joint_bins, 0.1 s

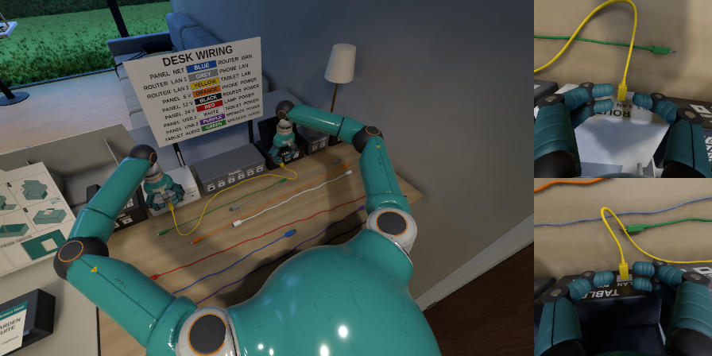R joints 115 66 -71 78 97 -96 -48, 607 -250 71, -2 1 -100, 6 100 1, 23, tips 0 -21 130, 12 20 130, -12 19 131. L joints 115 65 -71 80 96 -94 -44, 611 233 69, 2 -1 -100, -8 100 -1, 23, tips 0 21 130, 12 -19 130, -12 -20 131. Torso joints 335. Base. Camera -28 170 754, 61 -33 -72, -49 -87 -1

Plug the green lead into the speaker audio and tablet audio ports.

128 130 129 130 129 127 143 47 128 128 128 128 128 128 128 128 128 129 130 129 132 129 127 145 47 128 128 128 128 128 128 128 128 128 128 128 128 128
